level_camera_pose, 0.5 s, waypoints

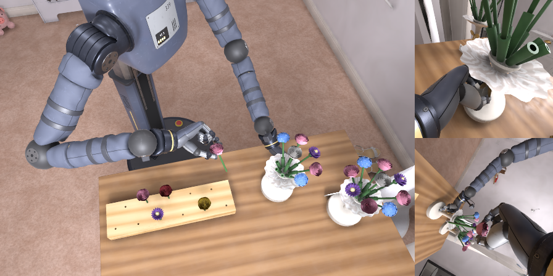R 16 768 408, 85 42 -32, 31 9 95, 19, tips 15 22 124, 15 68 125, 7 45 63, -10 43 56, -22 42 51. L 261 1053 417, -20 64 -74, -97 0 26, 9, tips 14 -28 124, 16 -60 125, 7 -46 62, -10 -43 56, -22 -42 51. Base. Camera 1095, -1 86 50, 100 1 0
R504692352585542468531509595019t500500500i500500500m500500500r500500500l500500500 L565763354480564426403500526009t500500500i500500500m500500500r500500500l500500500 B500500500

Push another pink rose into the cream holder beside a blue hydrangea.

R541698367590528467531513594005t500508499i501493498l500499501 L565763354480564426404500526000t505480493i503519493l501501501
